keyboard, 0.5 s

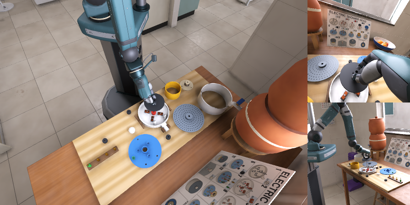R 10 587 369, 42 91 1, 3 0 -100, 7, tips 16 33 124, 15 64 125, 7 45 64. Base. Camera 748, 1 86 52, 100 -2 0

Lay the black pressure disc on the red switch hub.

> f5 x7
